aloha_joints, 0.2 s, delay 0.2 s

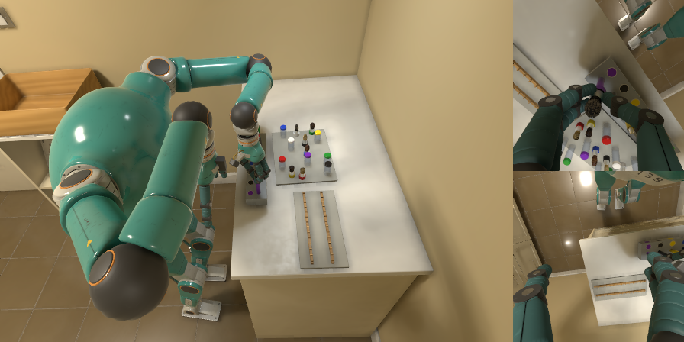R joints 115 72 -66 137 120 -90 3, 277 -142 1078, 0 0 -100, 0 100 0, 126, tips 0 -75 146, 12 74 147, -12 74 147. L joints 84 45 -63 127 80 -95 59, 349 55 923, 7 -6 -100, -79 60 -10, 8, tips 0 13 144, 12 -11 146, -12 -13 146. Torso joints 461. Base. Camera 468 -575 1670, -12 65 -75, 99 10 -7
[1.463, 0.793, -1.092, 2.214, 1.390, -1.651, 1.036, 0.06, 0.000, 0.013, 0.144, 0.012, -0.011, 0.146, -0.012, -0.013, 0.146, 2.009, 1.249, -1.156, 2.395, 2.091, -1.569, 0.048, 1.00, 0.000, -0.075, 0.146, 0.012, 0.074, 0.147, -0.012, 0.074, 0.147, 0.461, 0.000, 0.000, 0.000]

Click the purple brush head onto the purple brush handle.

[1.452, 0.791, -1.104, 2.210, 1.374, -1.644, 1.032, 0.00, 0.000, -0.021, 0.122, 0.012, 0.019, 0.129, -0.012, 0.017, 0.129, 2.013, 1.249, -1.154, 2.392, 2.093, -1.572, 0.047, 1.00, 0.000, -0.075, 0.146, 0.012, 0.074, 0.147, -0.012, 0.074, 0.147, 0.460, 0.000, 0.000, 0.000]
